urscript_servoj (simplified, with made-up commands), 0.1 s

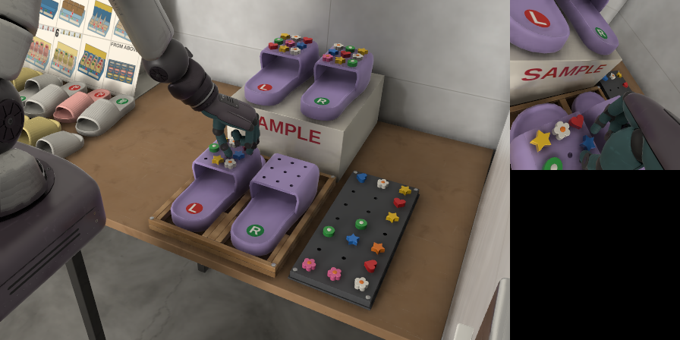R joints -11 44 -14 118 81 -23 -27, 495 -99 87, 2 -3 -100, 57 -82 4, 14, tips 15 26 125, 15 67 125, 7 43 74, -10 40 66, -21 39 59. Torso joints 748. Base. Camera -233 -516 656, 71 37 -59, 46 -89 0
servoj([-0.1925, 0.7688, -0.2463, 2.0612, 1.4107, -0.4008, -0.4735])
rq_move(218)
set_thumb([0.015, 0.026, 0.125])
set_index([0.015, 0.067, 0.125])
set_middle([0.007, 0.043, 0.074])
set_ring([-0.010, 0.040, 0.066])
set_little([-0.021, 0.039, 0.059])
set_torso([0.748])
set_base([0.000, 0.000, 0.0000])

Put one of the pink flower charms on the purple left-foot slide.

servoj([-0.1964, 0.7138, -0.2546, 2.0768, 1.4892, -0.3968, -0.5714])
set_base([0.000, 0.000, 0.0003])
